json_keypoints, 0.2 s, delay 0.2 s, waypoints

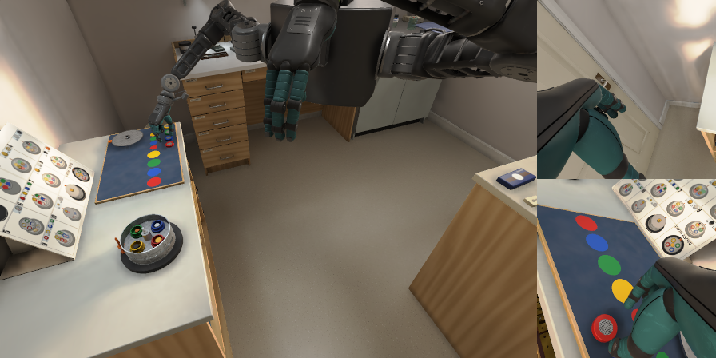R 171 -628 914, 2 -1 -100, 99 -16 2, 27, tips 15 18 124, 15 76 126, 6 43 75, -10 40 67. L 520 81 1338, 0 0 -100, -100 0 0, 96, tips 15 12 123, 21 -106 124, 4 -106 125, -13 -107 122. Base. Camera 872 220 1537, -66 -34 -67, -42 91 -4
{"right": {"points": [168.7, -627.5, 1033.9, 147.7, -624.5, 913.5, 194.2, -632.0, 914.4], "thumb": [14.9, 17.6, 124.5], "index": [15.3, 76.0, 125.6], "middle": [6.1, 43.5, 74.7], "ring": [-9.8, 40.2, 66.5]}, "left": {"points": [519.7, 81.2, 1458.2, 461.6, 81.1, 1338.2, 577.6, 81.1, 1338.2], "thumb": [15.1, 12.0, 123.1], "index": [21.1, -105.7, 124.2], "middle": [4.0, -106.2, 125.3], "ring": [-12.5, -106.9, 121.5]}, "base": [0.0, 0.0, 0.000]}

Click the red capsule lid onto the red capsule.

{"right": {"points": [168.1, -625.5, 1027.9, 146.7, -622.8, 907.5, 193.5, -630.1, 908.3], "thumb": [14.9, 17.2, 125.2], "middle": [6.0, 43.3, 73.3], "ring": [-9.8, 40.0, 65.5]}, "left": {"points": [519.5, 80.8, 1458.1, 461.6, 80.8, 1338.1, 577.6, 80.8, 1338.1]}}
